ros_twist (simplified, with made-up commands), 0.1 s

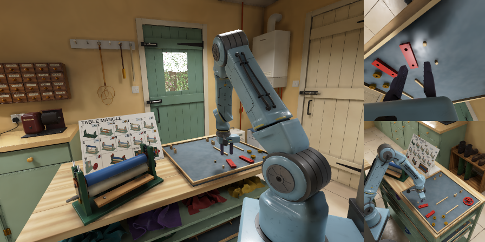R 301 -345 944, 0 0 -100, 88 48 0, 35. Base. Camera 144 460 1291, 41 -89 -21, -91 -41 -6

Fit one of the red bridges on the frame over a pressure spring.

twist: {linear: {x: -0.047, y: -0.059, z: -0.035}, angular: {x: 0.00, y: 0.00, z: 0.00}}
gripper: {position: 0.035}
cmd_vel: {linear: {x: 0.000, y: 0.000}, angular: {z: 0.00}}
